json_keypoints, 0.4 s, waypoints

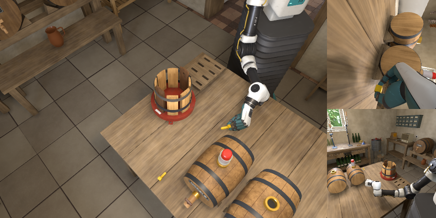R 539 -432 832, 0 -81 -59, 100 1 -1, 5, tips 15 31 124, 16 59 126, 7 43 66, -10 40 58, -21 41 53. Base. Camera 1023 -812 1909, -52 5 -85, 17 98 -5
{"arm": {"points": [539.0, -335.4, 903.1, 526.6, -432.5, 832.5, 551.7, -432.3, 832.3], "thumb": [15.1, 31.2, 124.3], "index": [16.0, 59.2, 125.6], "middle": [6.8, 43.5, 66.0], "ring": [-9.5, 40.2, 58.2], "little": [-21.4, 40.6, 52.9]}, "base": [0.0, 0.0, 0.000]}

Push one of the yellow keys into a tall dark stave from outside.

{"arm": {"points": [533.5, -341.3, 914.2, 519.2, -440.0, 846.7, 539.2, -440.7, 846.4], "thumb": [16.8, 43.7, 120.4], "index": [17.8, 47.0, 121.6], "middle": [6.9, 44.8, 62.3], "ring": [-10.5, 41.4, 56.9], "little": [-21.5, 41.7, 50.7]}, "base": [0.1, 0.1, 0.000]}
